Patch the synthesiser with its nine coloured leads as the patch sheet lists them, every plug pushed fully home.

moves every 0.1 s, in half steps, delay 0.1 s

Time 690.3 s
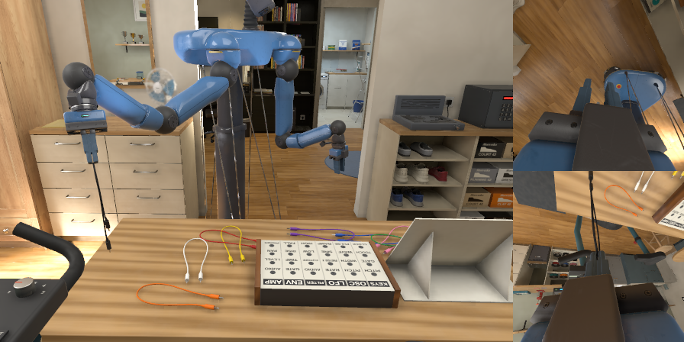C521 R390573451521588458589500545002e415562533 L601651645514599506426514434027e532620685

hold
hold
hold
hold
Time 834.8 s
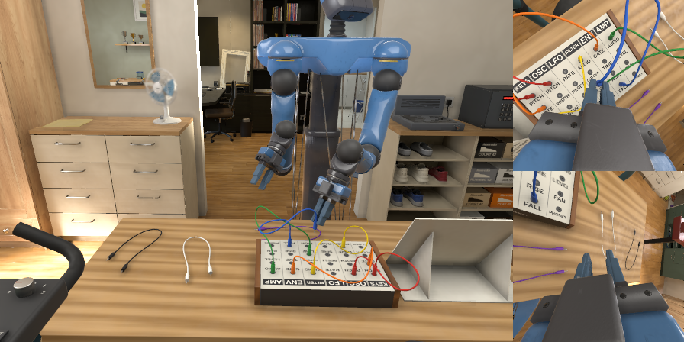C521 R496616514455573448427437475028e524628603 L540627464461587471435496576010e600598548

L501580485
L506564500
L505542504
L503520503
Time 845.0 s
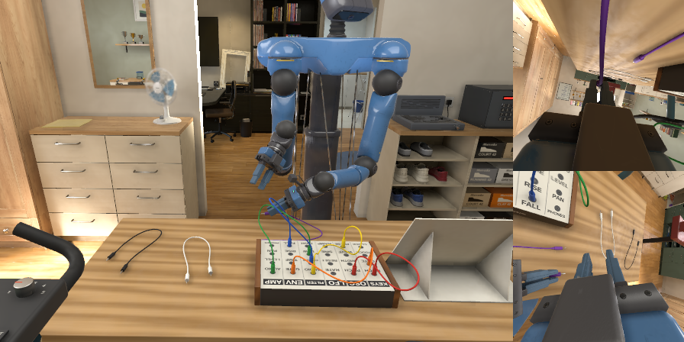C521 R496616514455572448427436475028e524628603 L510646528414552499506508401010e614624589

R501504498502498501500 L592424477512538502500
R506516496512494507500 L587434458507536503500
R515534495525490514500 L577446437502534505500
R527556491542482525500 L559460411500528506500
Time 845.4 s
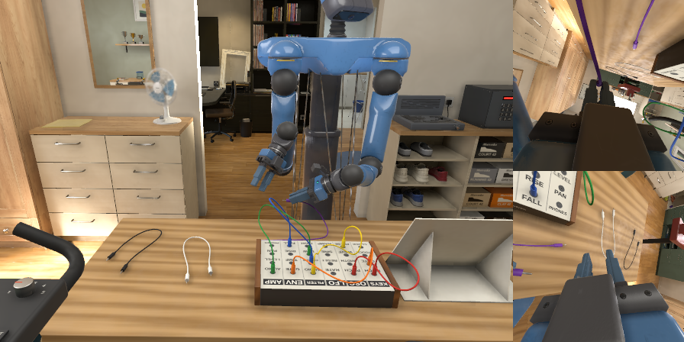C521 R497618513454574451430436468028e524628602 L529631521417549525480515403010e615621577

R538574491557472535500 L541470393500518506500
R544578491566468540500 L531474392500512506500
R547576494570468542500 L527476401500508506500
R547572494569466543500 L521478427500504504500
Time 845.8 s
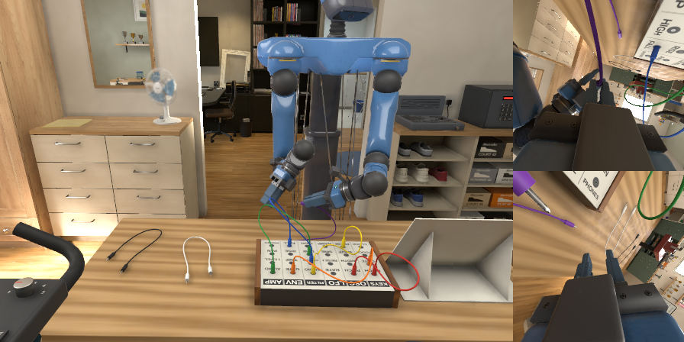C521 R505634511440576474458443429028e526627597 L538625499418545537466514407009e613609555

R547568494565466542500 L515482454
R544564496563466543500 L508490479499500502500
R540556496559468542500
R531540497544476532500
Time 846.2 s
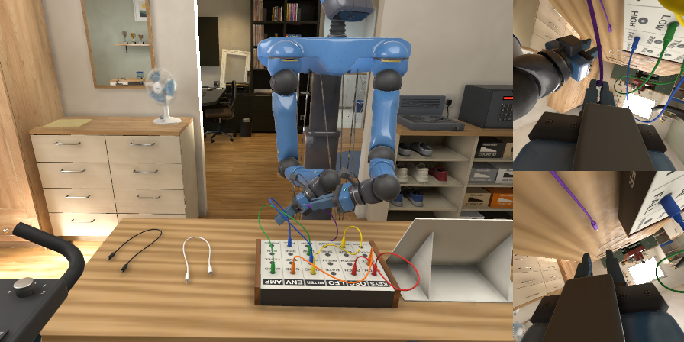C521 R515649510421560492495479402028e531625589 L541622490418543538464514408009e613599544

R522524500529484520500 L500498500
R510512502515492510500
R502504501
hold
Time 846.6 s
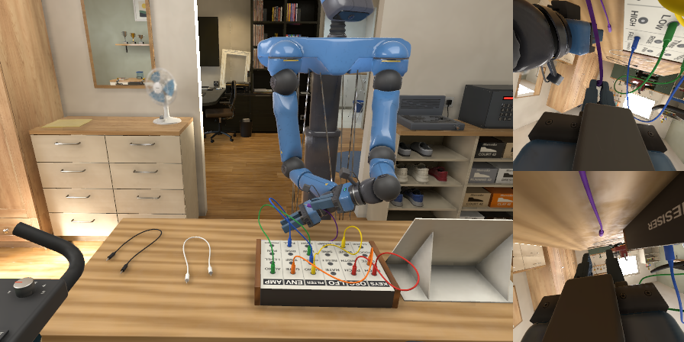C521 R519654510413550494506499400028e535624585 L541621490418543538464514408009e613600544

hold
R481510493500502500500
R463524486500506500500
R444538483502510501500
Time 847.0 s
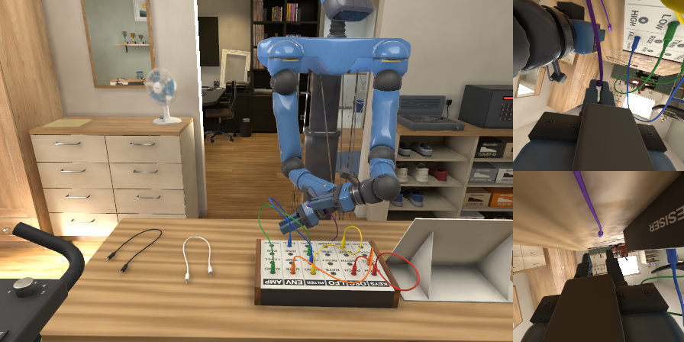C521 R516655509413550495505498400028e535624585 L541621490418543538464514408009e613600544

R436546482503512499500
R452542490
R475532497500502500500
R490520503
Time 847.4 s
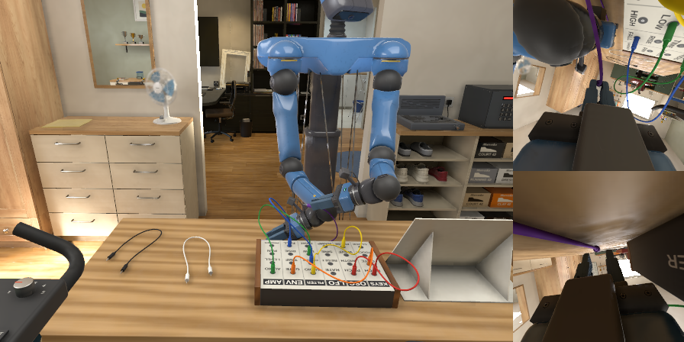C521 R505665506414550501498500400028e533623580 L541622490418543538464514408009e613600544

R499508502
hold
hold
R500502500501500498472
L500500500
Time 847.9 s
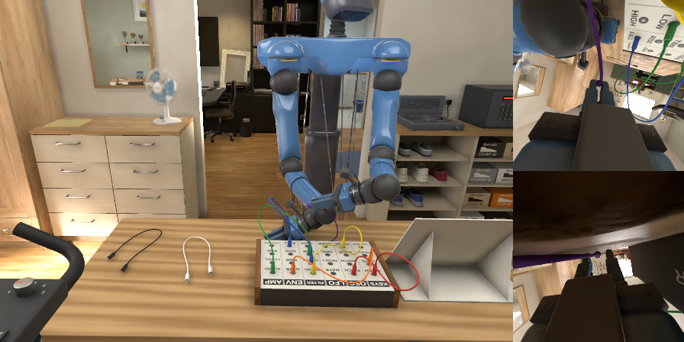C521 R504666506413550501498500400028e532623580 L541621490418543538464514408009e613600544

hold
R500502500
hold
hold
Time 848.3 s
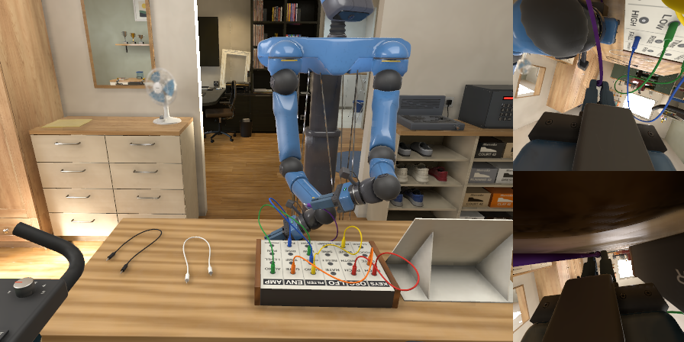C521 R505666506413550502498500400010e532623580 L541621490418543538464514408009e613600544

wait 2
L501496498487506499500
L502488494473512503500
L504480491456520504500
L506472489438528506500
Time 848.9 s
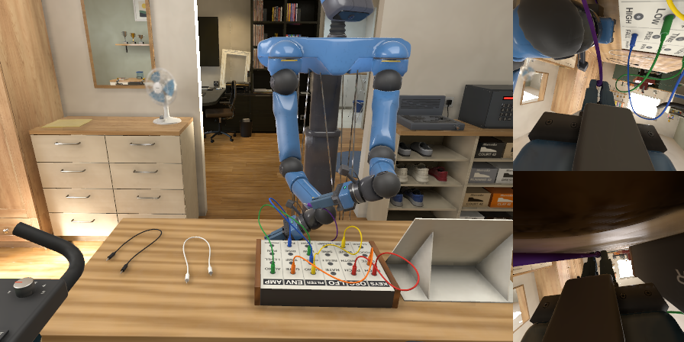C521 R505666506413550502498500400010e532623580 L541620490419546537460504408009e612599544

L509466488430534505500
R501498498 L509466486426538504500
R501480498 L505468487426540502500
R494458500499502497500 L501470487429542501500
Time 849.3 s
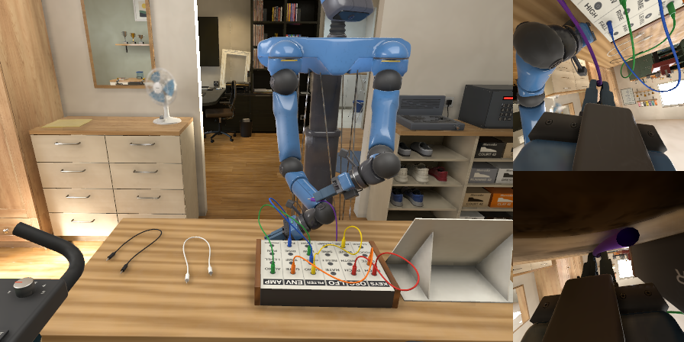C521 R505666506414550501498500400010e532623580 L543613487425560529440459431009e611598544

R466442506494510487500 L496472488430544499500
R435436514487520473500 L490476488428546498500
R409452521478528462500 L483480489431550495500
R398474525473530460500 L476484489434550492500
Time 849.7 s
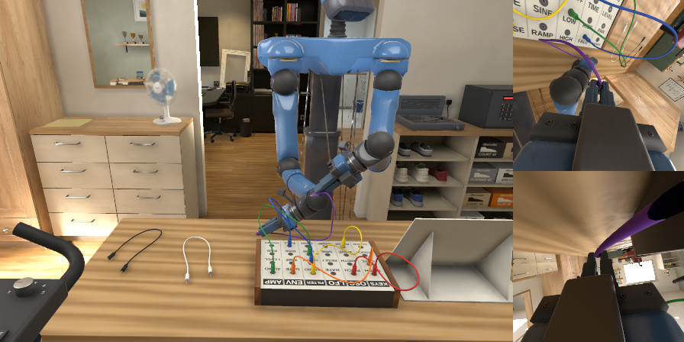C521 R497655507420560505490495401011e529624582 L543607484433573516426435485009e608597543

R417484522475524469500 L470486489435552490500
R447486516484516481500 L466488487436554488500
R476492508491508490500 L464490488437556487500
R495496502 L464494488439558485500
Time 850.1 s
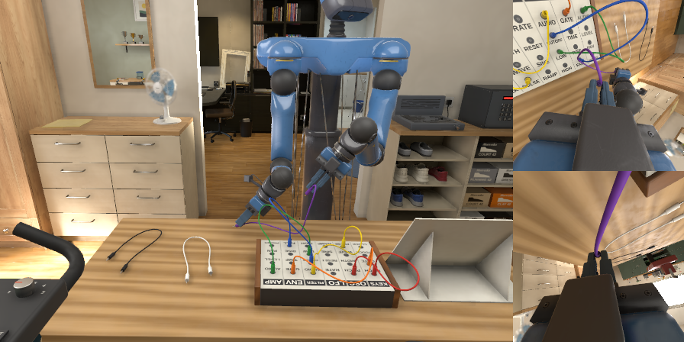C521 R479650511438579506470483406010e522625585 L536604481443582502428448546009e601594544

L461502485442558484500
R502500501 L459516478444556483500
L465554468457544484500
L474590460472528489500
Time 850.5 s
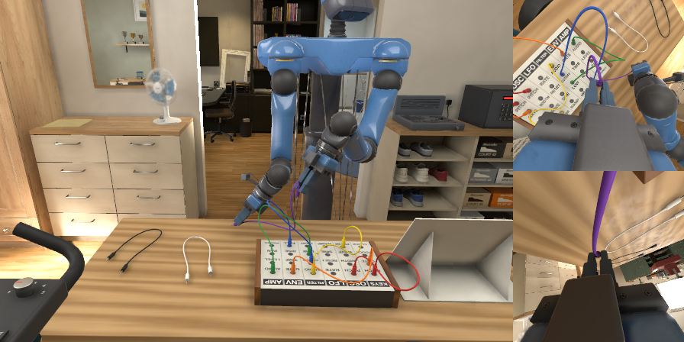C521 R479650512439579505469482407010e522625585 L528605478451586488454486588010e594591545

L488614465487514495500
L497622475
L503612486
L503596497
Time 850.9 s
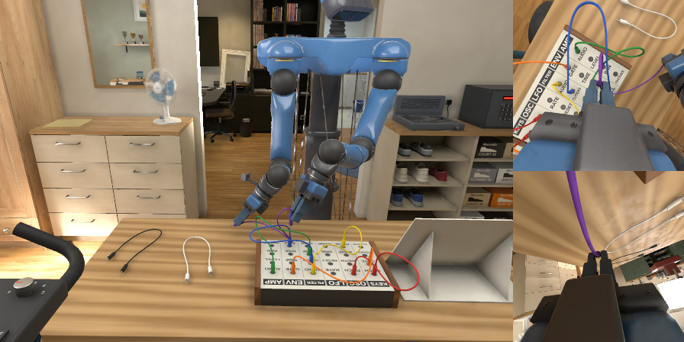C521 R479650512439579505469482407010e522625585 L524628470454587484467500594010e593592546

L503570503
L503544503
L504522501500498500500
hold
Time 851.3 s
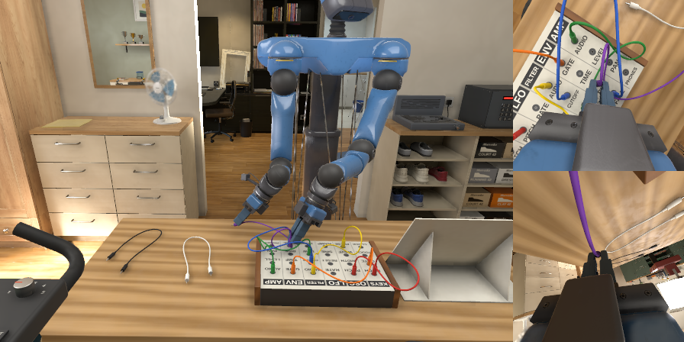C521 R479650512439579505469482407010e522625585 L524644470454587483466500594010e594594548

hold
hold
hold
hold
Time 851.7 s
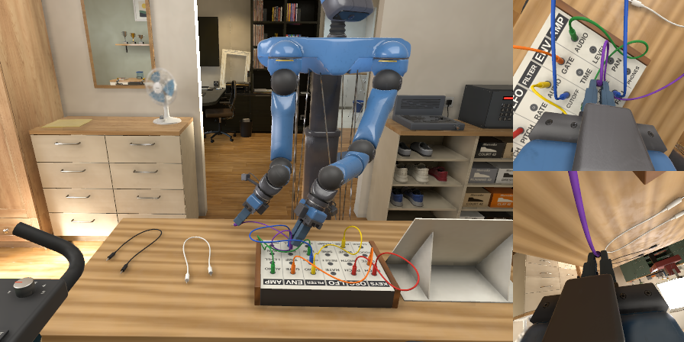C521 R479650512439579505469482407010e522625585 L524645470454587483466500594010e594595548

hold
hold
hold
hold
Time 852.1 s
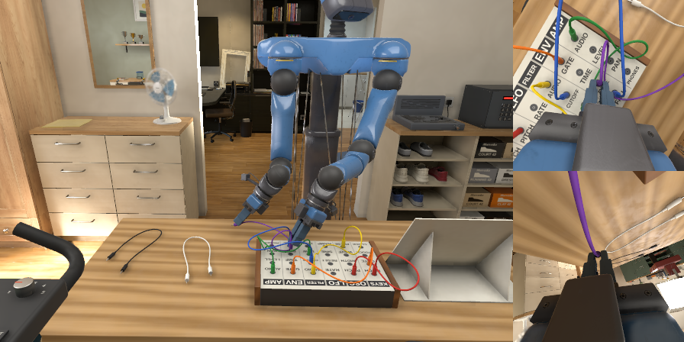C521 R479650512439579505469482407010e522625585 L524645470454587483465500594010e594595548

L499506502
L499512502
L499514502
L500512500
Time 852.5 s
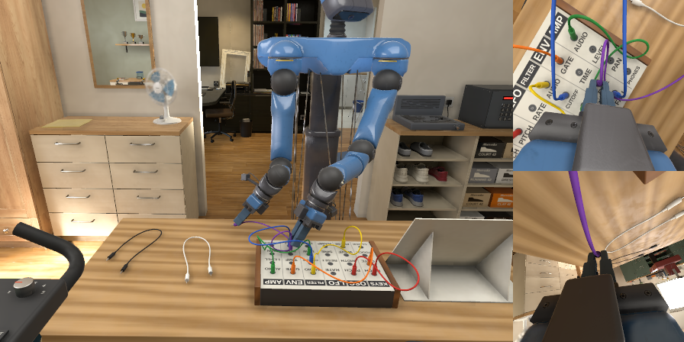C521 R479650512439579505469482407010e522625585 L524646470454587483465500594010e594595548

L500510500
L500512500
hold
hold
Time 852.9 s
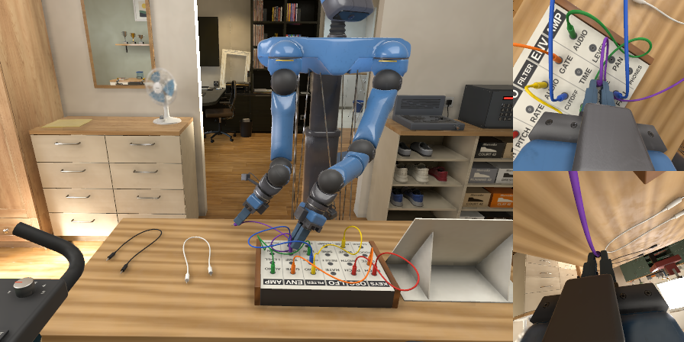C521 R479650512439579505469482407010e522625585 L524648470453587483466500594009e594594548

hold
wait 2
L502516501
L502524501
L503530503
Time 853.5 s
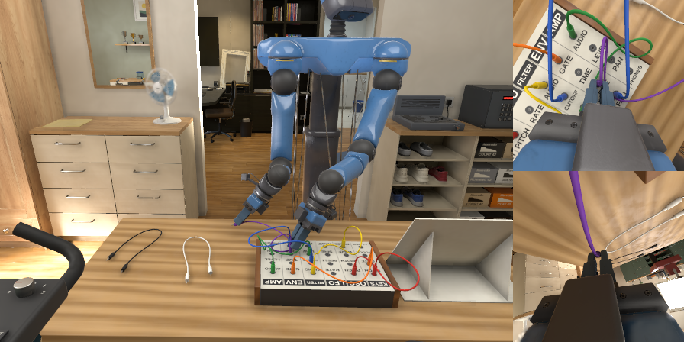C521 R479650512439579505469482407010e522625585 L524649470453587483466500594009e594594548

L504536506
L506546507
L508554507
L507550509
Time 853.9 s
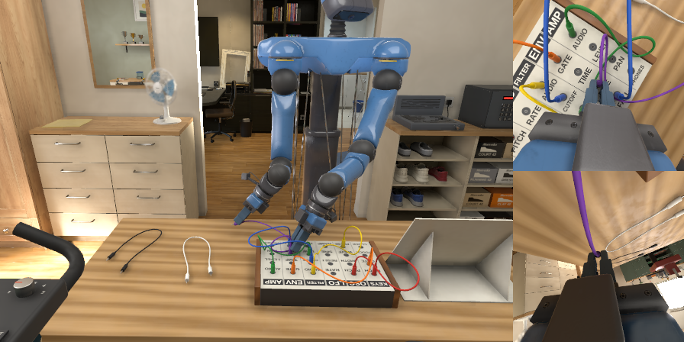C521 R479650512439579505469482407010e522625585 L524651470452585481465501594009e595595548

L507554509
hold
hold
L504530506
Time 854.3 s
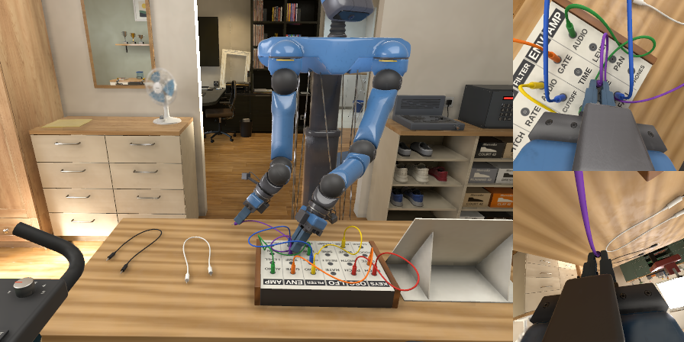C521 R479649513439579505469482407010e522625585 L524651470450584480465502594010e595596549

L502508501508500490511
L500502500
hold
hold
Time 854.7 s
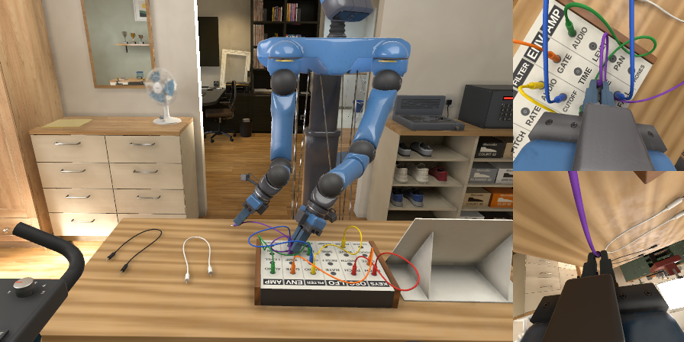C521 R479650512439579505469482407010e522625585 L524651470453586483466500594009e595595548

hold
hold
R501500498 L502500501500500500500
R502498490494502489500 L506484500
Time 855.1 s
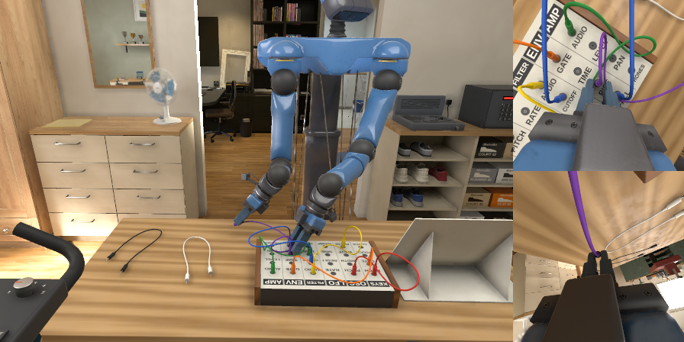C521 R479650512439579505469482407010e522625585 L524651470454587483465500594021e594594548

R505494481483506477500 L513462501500500500507
R508480467470510461500 L526432506501498503500
R512462451460512446500 L540414518505494504500
R515434439453510437500 L562418534521482508500
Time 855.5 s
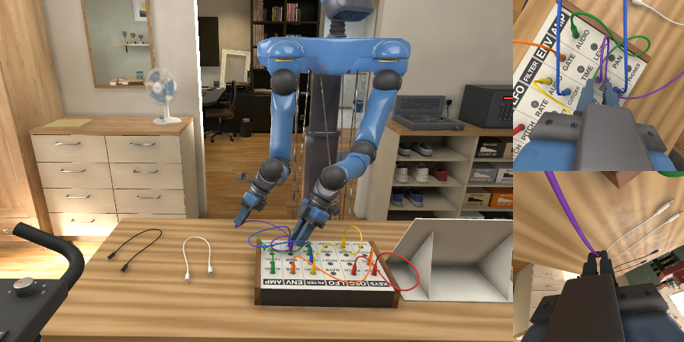C521 R480648507454589497461477411010e520624583 L527642471453587483465499594021e596597549

R517414432451508437500 L578430549536466514500
R520406420457502439500 L582450559547454518500
R523410406469498441500 L581468567557448519500
R528434393486498447500 L578486570562448517500
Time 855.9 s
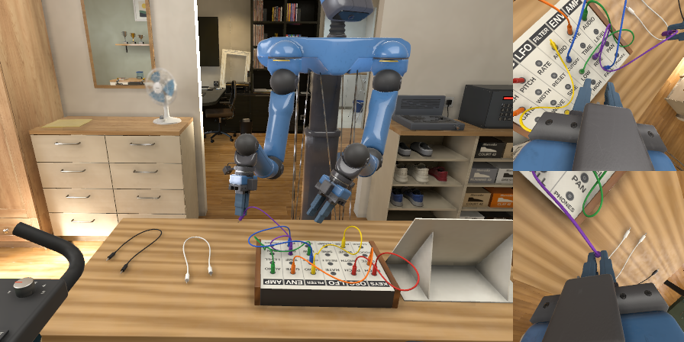C521 R483631492498594466444471423010e510620573 L543627481448585491445475580028e606605553

R537460386500500455500 L576500570563450513500
R553482390509500460500 L572514568565452510500
R572502401512500468500 L571526568567452509500
R582538437510500480500 L566538564568454507500
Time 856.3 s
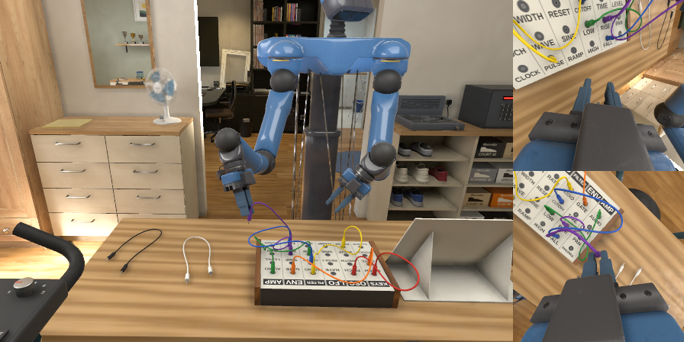C521 R491621468531588464437491423010e501607554 L559626496440579507427441534028e617613561

R580572470 L558546561570456507500
R552592492501500498500 L552552560571456506500
R522592500 L547554556569458505500
R505572504 L540552552564460505500
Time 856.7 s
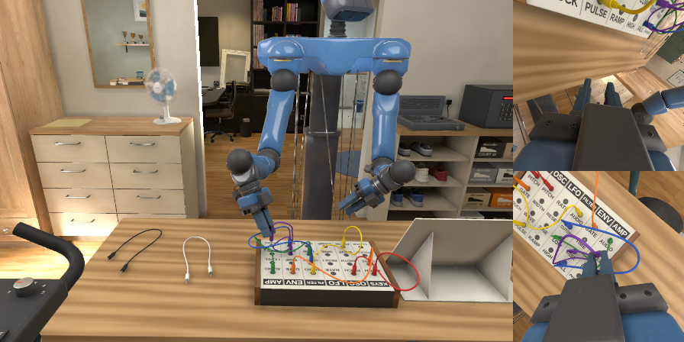C521 R507634459539586468436500423010e506606551 L573636509430568523428435474028e626620571

R500546504 L533544547561464504500
R499522502 L524532537548474503500
L516520525531484503500
L508508512515492501500
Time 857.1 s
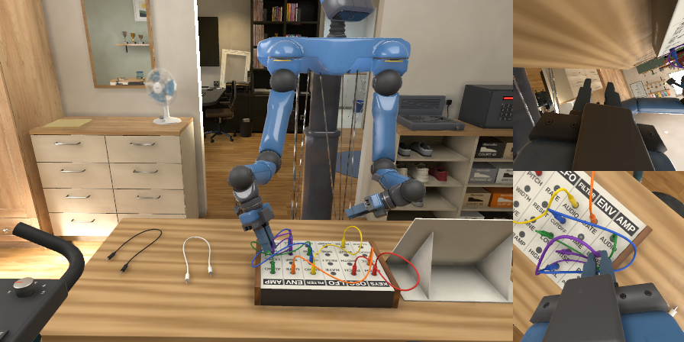C521 R507645459539586468436500423010e507608553 L580646519421553530443454431028e630624581

L503502503
hold
hold
hold
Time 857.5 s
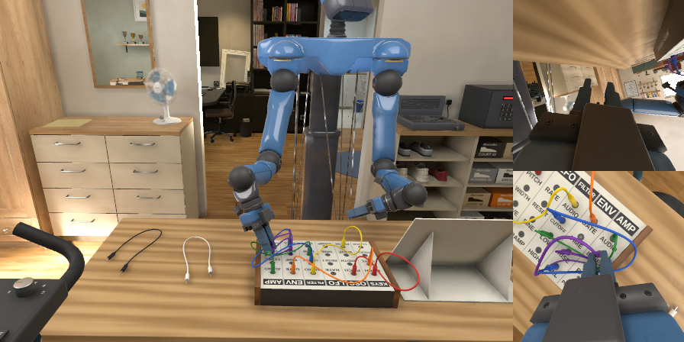C521 R507645459539587468436500423010e507608553 L581647521419550531446459427028e631624582

hold
R502506501
R502514501500502500500
R501514503
R501512503
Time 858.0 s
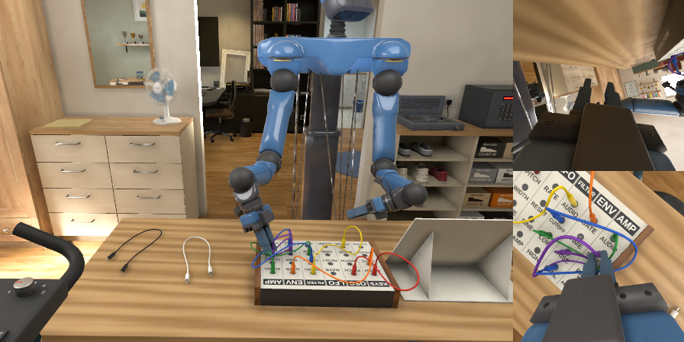C521 R507646459538587468436500423010e508608554 L581647521419550531446459427028e631624582

R500512500
R500512500
hold
hold
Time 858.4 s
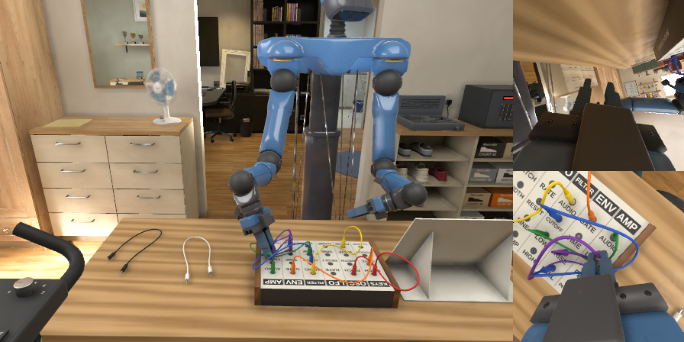C521 R507648459538586467435500424010e508609554 L581647521419550531446458427028e631624582

R502512501
R502518501
R501522503
R500526504
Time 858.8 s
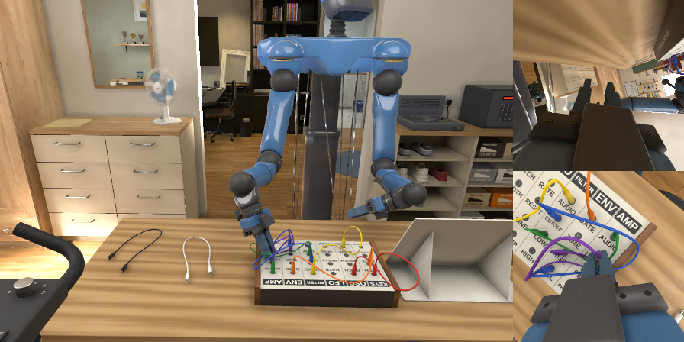C521 R507649459538586467436500424010e508609554 L581647521419550531446458427028e631624582

R502534505
R502540507
R502540507
R502538507
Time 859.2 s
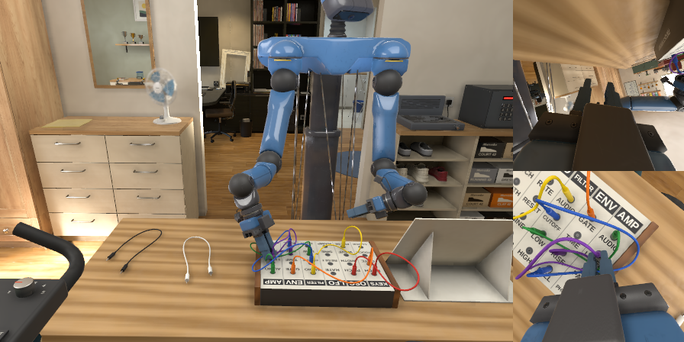C521 R507651459539585465435498424010e508609555 L581647521419550531446458427028e631624582

hold
hold
hold
hold
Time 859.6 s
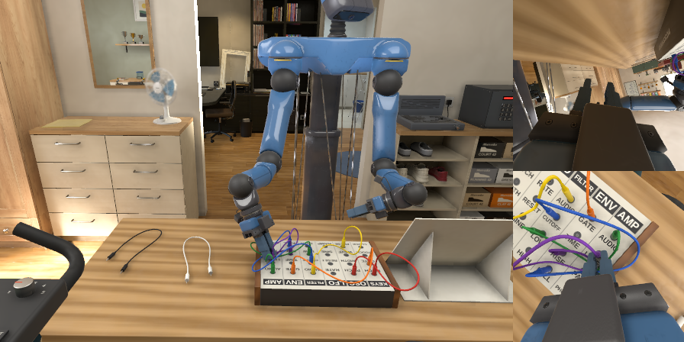C521 R507651459539585465435498424010e507609555 L581647521419550531446458427028e631624582

hold
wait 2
R503542508
R503544510
R503546510
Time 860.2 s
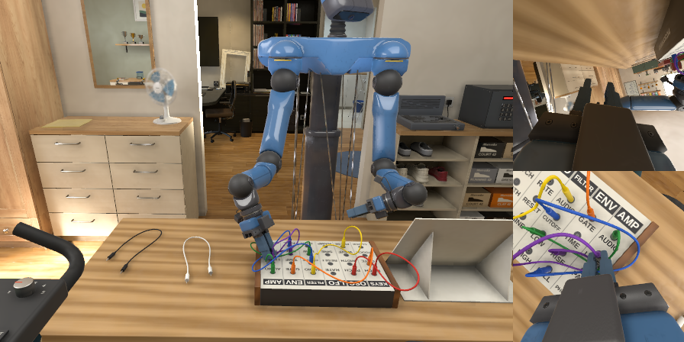C521 R507651459539585464435498424010e507609555 L581646522419550531446458427028e631624582

R503548510
L498502495
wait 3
R502526505
R502506501509498504511
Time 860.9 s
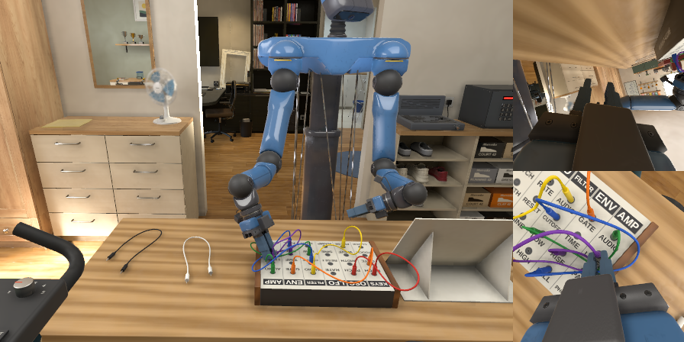C521 R507651459539585464435498424010e507610556 L582646522419550531446458427028e631624582

R501502498507498503500
hold
hold
R500496500 L502500501501500498500
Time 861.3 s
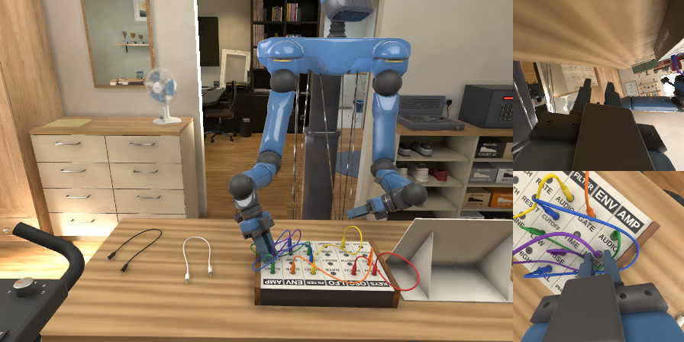C521 R507651459539586467436500423021e508609554 L581647521419550531446459427028e631624582

R493480502500502500500 L515510495500494489500
R483462504498502499513 L532522489500486477500
R472434511494502498500 L558532482501472458500
R463408518493504497500 L584536476502460445500
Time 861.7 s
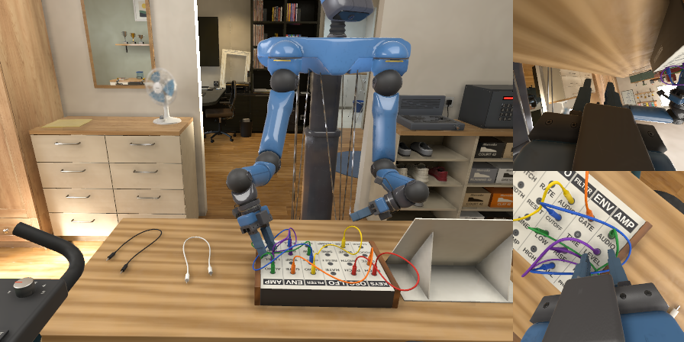C521 R505645460539586466435499424034e507609555 L586650519425561525447466422028e631624583

R461396530492504499500 L604532473500452438500
R460394543492504499500 L619522475498446437500
R470406561492506499500 L628508478497440441500
R486420580491510496500 L630496483494438442500
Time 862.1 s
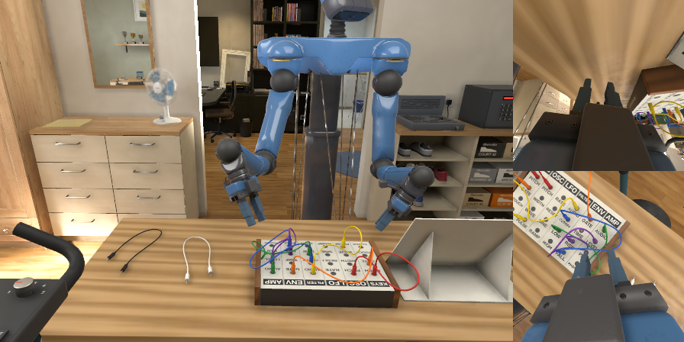C521 R496622468538583459432495427034e503609557 L610656513454589501470486406028e633626588

R516450594493512491500 L629484493492438448500
R546480599494514487500 L621474501492442454500
R582500578498514482500 L593474508492454465500
R609510552506512479500 L562480506494470476500
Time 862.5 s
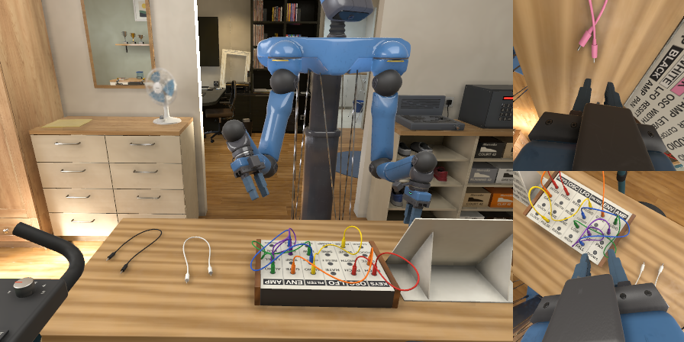C521 R501613488539578450425496434034e505617569 L637651512493598484509485402028e633627594

R624518528512510479500 L531490503498484489500
R627520514516508480500 L509498499
R627520510518506481500
R627520510520504482500
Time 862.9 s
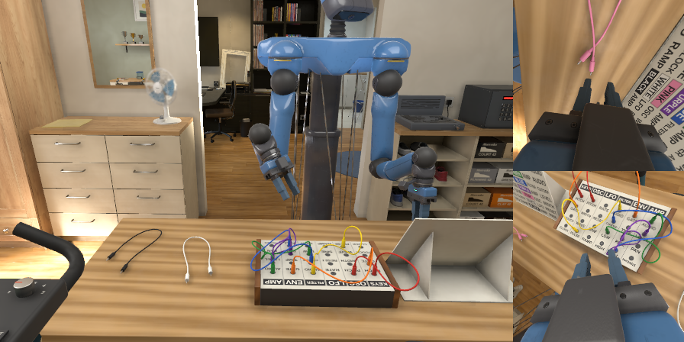C521 R528616493546576454420513441034e516623579 L643649513502598482518482403028e633627595

R627522514521504484500 L499500502
R624522517522504487500
R624524524521504489500
R622524529521504489500
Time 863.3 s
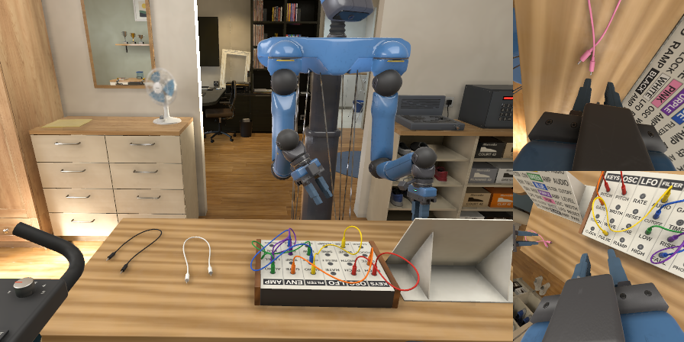C521 R556621497553577465421530447034e523624581 L643649513502598482517482403028e633627595

R615522535521504491500
R603520539517504494500
R579516534515502495500
R551510524510500495500
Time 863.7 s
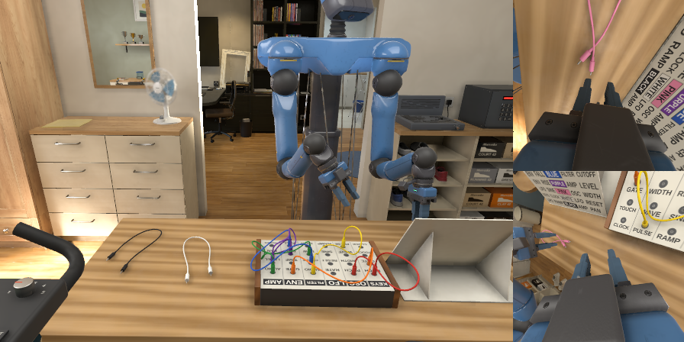C521 R579626505556579474421541455034e530624583 L643650513502598482517482403028e633627595

R524504511
hold
R500500500500500500500
hold
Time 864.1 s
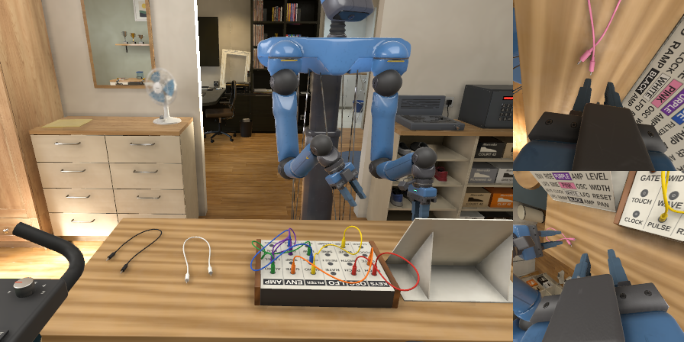C521 R584627507557579477421544456034e531624584 L643650513502598482517482403028e633627595

L500504500
L497522501506498500500
L494542500515498501500
L491564501523498502500
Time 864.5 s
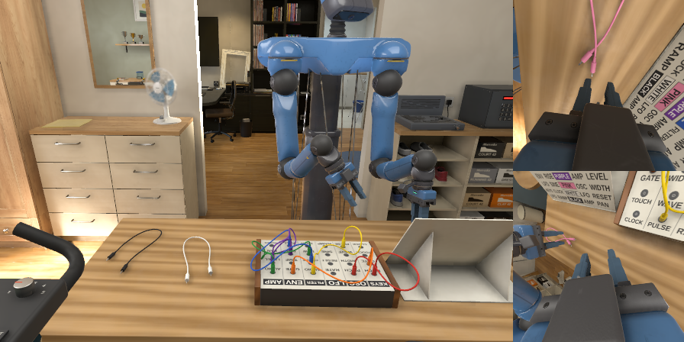C521 R584627507557579477421544456034e531624584 L642653513502599486518486403028e633627595

L488576504525496503500
L492562503516496502500
L497540501
L499520502
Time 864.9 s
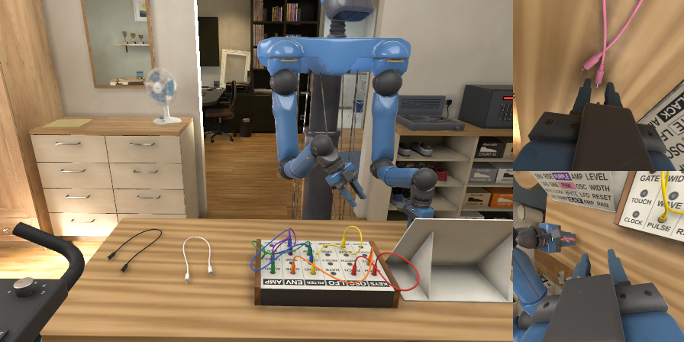C521 R584627507557579477421544457034e531624584 L640667514500600500521500402028e633626591

L499510502
hold
hold
L500500500500500500472
